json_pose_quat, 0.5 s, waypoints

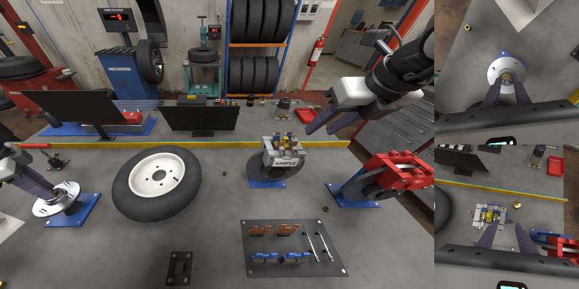R 479 -291 1129, 43 0 -91, 1 -100 0, 50. L 396 554 941, 0 -1 -100, 74 68 -1, 34. Base. Head 0 43. Camera 153 0 1375, 73 0 -68, 0 -100 0
{"right": {"position": [0.479, -0.291, 1.129], "rotation": [0.001, 0.976, 0.004, 0.218], "gripper": 0.050}, "left": {"position": [0.396, 0.554, 0.941], "rotation": [0.004, 0.402, 0.915, -0.005], "gripper": 0.034}, "base": [0.000, 0.000, 0.000], "head": [-0.001, 0.749]}

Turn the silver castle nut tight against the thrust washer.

{"left": {"rotation": [0.005, 0.401, 0.916, -0.005], "gripper": 0.000}}
